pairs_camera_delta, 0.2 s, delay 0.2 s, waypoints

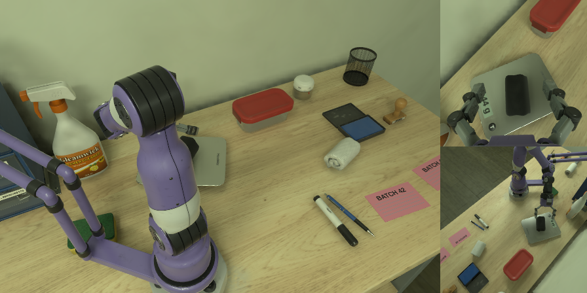R -98 -49 791, 30 2 95, 91 28 -29, 82. Camera 666, -2 -70 -71

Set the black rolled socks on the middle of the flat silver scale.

done
